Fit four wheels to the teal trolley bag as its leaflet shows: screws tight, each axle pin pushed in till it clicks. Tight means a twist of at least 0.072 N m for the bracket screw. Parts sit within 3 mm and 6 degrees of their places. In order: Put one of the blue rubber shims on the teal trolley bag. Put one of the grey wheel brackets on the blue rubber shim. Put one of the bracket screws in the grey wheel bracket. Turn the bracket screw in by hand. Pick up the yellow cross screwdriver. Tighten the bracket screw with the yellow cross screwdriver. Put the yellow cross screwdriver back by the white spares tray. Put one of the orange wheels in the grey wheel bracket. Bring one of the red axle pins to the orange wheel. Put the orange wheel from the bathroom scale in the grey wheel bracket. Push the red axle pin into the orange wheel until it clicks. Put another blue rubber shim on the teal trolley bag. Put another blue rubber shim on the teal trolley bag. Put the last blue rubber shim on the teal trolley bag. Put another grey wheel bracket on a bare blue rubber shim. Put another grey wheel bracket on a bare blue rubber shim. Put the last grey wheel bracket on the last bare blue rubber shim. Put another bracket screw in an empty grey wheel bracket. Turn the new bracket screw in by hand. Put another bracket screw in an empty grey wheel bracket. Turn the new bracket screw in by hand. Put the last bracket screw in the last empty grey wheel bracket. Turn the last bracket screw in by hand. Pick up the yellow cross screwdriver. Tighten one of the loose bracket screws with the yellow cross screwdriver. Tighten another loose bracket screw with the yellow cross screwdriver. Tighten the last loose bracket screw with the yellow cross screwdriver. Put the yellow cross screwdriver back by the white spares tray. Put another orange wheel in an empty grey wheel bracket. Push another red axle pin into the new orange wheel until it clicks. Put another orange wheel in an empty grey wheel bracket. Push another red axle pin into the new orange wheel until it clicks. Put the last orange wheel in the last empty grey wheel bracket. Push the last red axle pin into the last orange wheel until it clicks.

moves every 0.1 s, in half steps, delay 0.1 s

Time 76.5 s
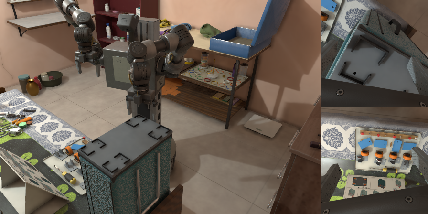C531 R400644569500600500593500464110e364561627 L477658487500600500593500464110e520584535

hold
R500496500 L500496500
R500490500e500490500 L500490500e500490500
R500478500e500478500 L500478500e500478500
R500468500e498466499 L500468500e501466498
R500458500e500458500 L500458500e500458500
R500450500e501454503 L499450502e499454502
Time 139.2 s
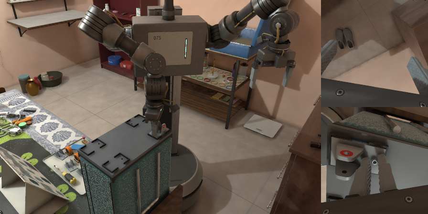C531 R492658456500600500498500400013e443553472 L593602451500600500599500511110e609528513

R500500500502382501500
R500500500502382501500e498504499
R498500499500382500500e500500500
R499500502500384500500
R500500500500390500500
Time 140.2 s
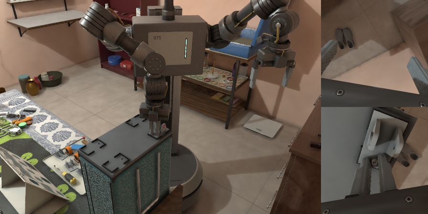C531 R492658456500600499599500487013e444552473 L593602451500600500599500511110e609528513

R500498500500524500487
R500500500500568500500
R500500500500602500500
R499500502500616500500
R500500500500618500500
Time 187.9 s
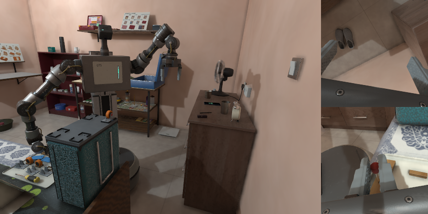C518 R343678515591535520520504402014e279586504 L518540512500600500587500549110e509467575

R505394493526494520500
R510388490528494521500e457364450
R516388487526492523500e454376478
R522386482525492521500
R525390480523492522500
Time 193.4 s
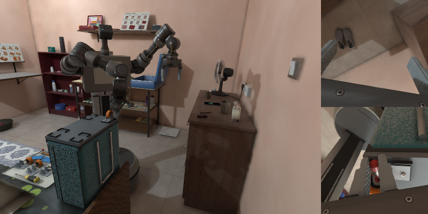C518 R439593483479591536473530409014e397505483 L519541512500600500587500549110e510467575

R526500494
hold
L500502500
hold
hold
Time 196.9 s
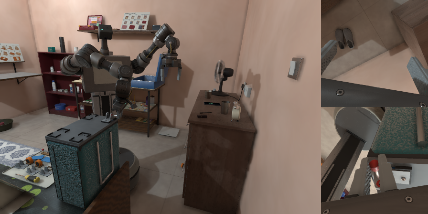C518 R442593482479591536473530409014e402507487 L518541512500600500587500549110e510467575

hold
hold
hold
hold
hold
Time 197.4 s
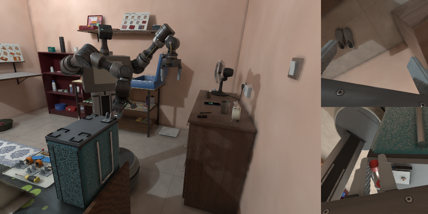C518 R442593482479591536473530409014e402507487 L518541512500600500587500549110e510467575

hold
hold
hold
hold
hold
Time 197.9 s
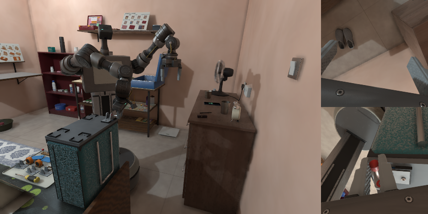C518 R442593482479591536473530409014e402507487 L518541512500600500587500549110e510467575

hold
hold
hold
hold
hold
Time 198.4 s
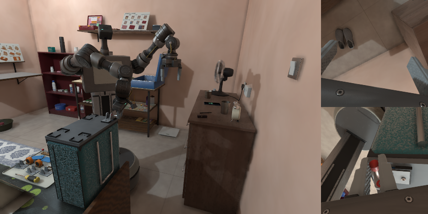C518 R442593482479591536473530409014e402507487 L518541512500600500587500549110e510467575

hold
hold
hold
hold
hold
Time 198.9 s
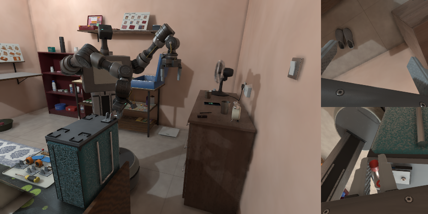C518 R442593482479591536473530409014e402507487 L518541512500600500587500549110e510467575

hold
hold
hold
hold
hold
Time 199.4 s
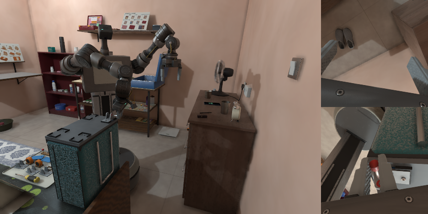C518 R442593482479591536473530409014e402507487 L518541512500600500587500549110e510467575

hold
hold
hold
hold
hold
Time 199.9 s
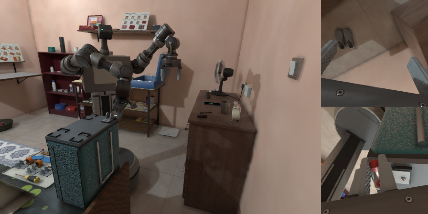C518 R442593482479591536473530409014e402507487 L518541512500600500587500549110e510467575

hold
hold
hold
hold
hold
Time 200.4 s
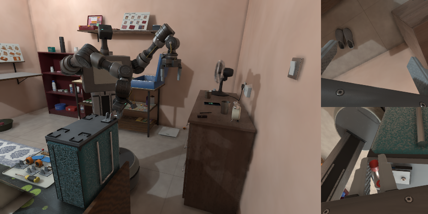C518 R442593482479591536473530409014e402507487 L518541512500600500587500549110e510467575

hold
hold
hold
hold
hold
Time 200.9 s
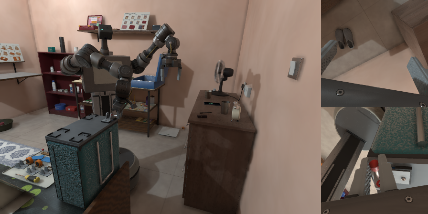C518 R442593482479591536473530409014e402507487 L518541512500600500587500549110e510467575

hold
hold
hold
hold
hold
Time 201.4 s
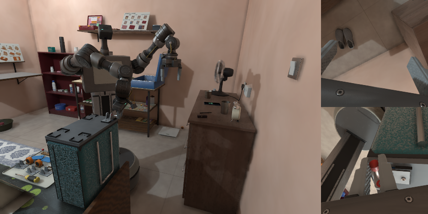C518 R442593482479591536473530409014e402507487 L518541512500600500587500549110e510467575

hold
hold
hold
hold
hold
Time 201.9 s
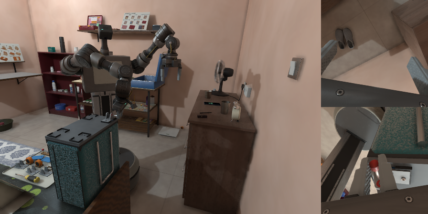C518 R442593482479591536473530409014e402507487 L518541512500600500587500549110e510467575

L500498500500544500500
L500498500500588500500
L500500500500612500500
L498500501500614500500
L500500500500614500500e498498501
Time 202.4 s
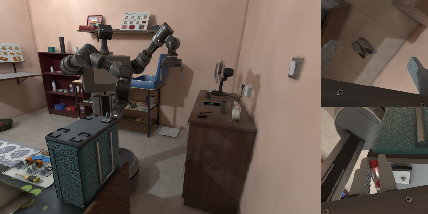C518 R442593482479591536473530409014e402507487 L518541512500600500596500473110e507465575

L500498500500614500500
L500500500500614500500e502504499
L500500500500612500500e503504500
L498500501500614500500
L500498500500614500500e500500500
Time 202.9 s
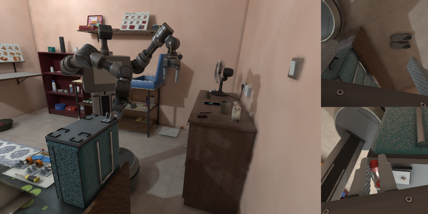C518 R442593482479591536473530409014e402507487 L519541512500600500529500404110e507465575

L498498501500612500500
L500500500500612500500e503502500
L500500500500616500500e503502500
L500500500500614500500
L500500500500614500500e500502500
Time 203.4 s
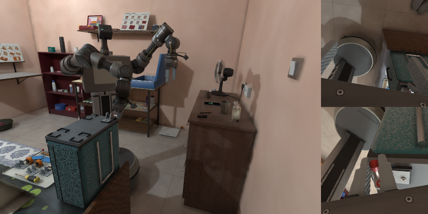C518 R442593482479591536473530409014e402507487 L519541512500600500436500423110e507465575

L498498501500612500500
L500500500500614500500e503502500
L500500500500606500500
L500500500500568500500e504504499
L500500500500528500500
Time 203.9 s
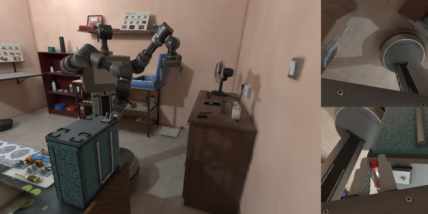C518 R442593482479591536473530409014e402507487 L518540512500600500400500493110e507464575

L500500500
hold
hold
L503492472484498500500
L506486444470496498500
L509482428462494497500e539524520
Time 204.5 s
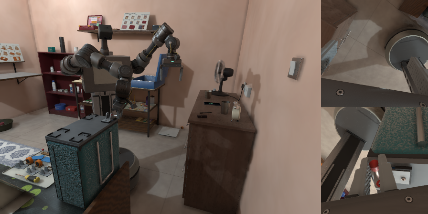C518 R442593482479591536473530409014e402507487 L519540508500600494400500493110e510466577

L509482428461494496500e539526517
L509480428461494496500
L509480428462494497500
L509478428462494497500
L508480434463494496500
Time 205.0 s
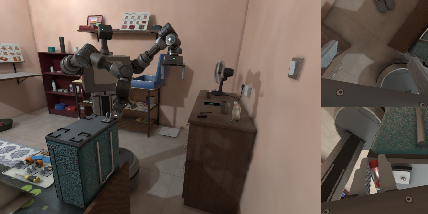C518 R442593482479591536473530409014e402507487 L521534488505591460401499487110e517472580

L506486457475496497500
L500494482489498499500
hold
L498500501
hold
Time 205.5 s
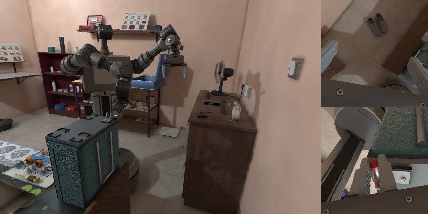C518 R442593482479591536473530409014e402507487 L522533483507586450401499485110e519473580

L501512514507502499500
L500532538522504498500
L501546558533506496500
L501546568537506495500e490502482
L503542570537506495500
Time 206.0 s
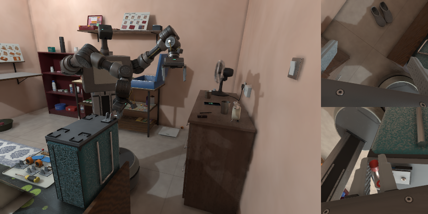C518 R442593482479591536473530409014e402507487 L522540493507594467401504489110e518473579

L504540571539506497500
L505534573540506496500
L505528573539508497500e471484477
L505522573539508497500
L505518573537506495500
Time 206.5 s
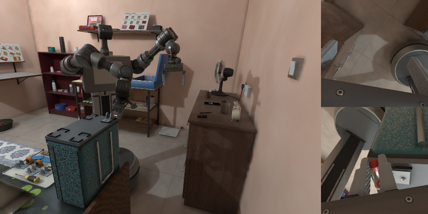C518 R442593482479591536473530409014e402507487 L524548509509599495400509496110e513471574

L508516573539506494500e467486472
L511512574540506496500e459484469
L510504572540506496500e457486466
L508500571537508495500e469496471
L506500555527506496500e484502480
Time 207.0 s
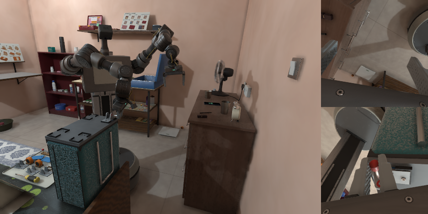C518 R442593482479591536473530409014e402507487 L526551529514594530401513507110e505468568

L504502530516504497500e496504488
Le498502494
hold
hold
hold
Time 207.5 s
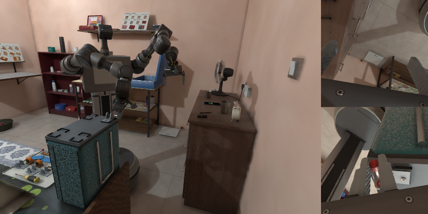C518 R442593482479591536473530409014e402507487 L527551533516592536401513510110e504468566

hold
L475500492489496512500e510492522
L448504483476494522500e530488550
L432506480469494525500
L431508481467496526500
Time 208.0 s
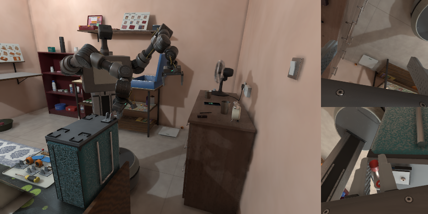C518 R442593482479591536473530409014e402507487 L519552530505597525400503506110e509467574

L431508479466496528500
L430506477466494528500
L430506477467494526500
L428504478467494526500
L428504478466494528500
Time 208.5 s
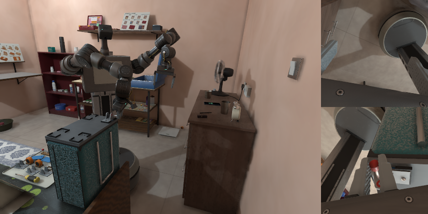C518 R442593482479591536473530409014e402507487 L503554526485599500401485504110e524475590

L435502481470488527500
L459500487488460523500
L482500494511428520500
L495500497526408520500
L497500500529402520500
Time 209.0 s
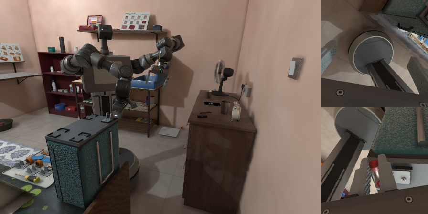C518 R442593482479591536473530409014e402507487 L493554522471594482413466463110e532483596

L500500500529404520500e504510499
L501500502531404519500
L500498500531404519500
L497500500529404517500
L499500498529404517500e502504499
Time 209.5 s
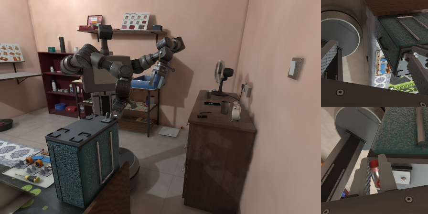C518 R442593482479591536473530409014e402507487 L493554522471594482470473409110e533486595

L500500500531404519500
L500498500531404519500
L498500501528410519500
L500500500519442510500
L500502500508476504500
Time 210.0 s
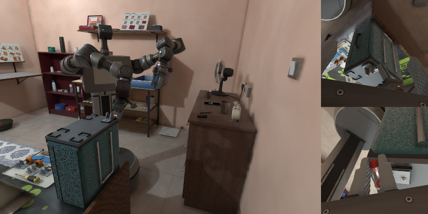C518 R442593482479591536473530409014e402507487 L492554522471594482549498413110e534488594

hold
L498500501
hold
hold
R506486498
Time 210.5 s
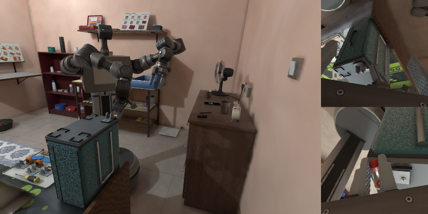C518 R442593482479591536473530409014e402507487 L493554522471594482553500415110e534488594

R507470497500500497500
R502446496507500489500
R487430497515500480500
R467416498521498472500
R449412500524498470500
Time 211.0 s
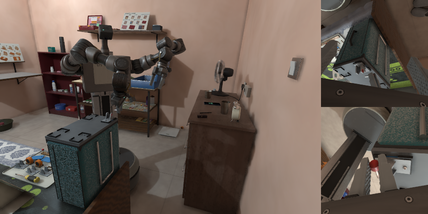C518 R441580482489589543477540411014e391498481 L493554523471594482553500415110e534488594

R430418506525500467500
R416430514525502467500
R401454521522502467500
R395478526520502468500
R393504530518502468500
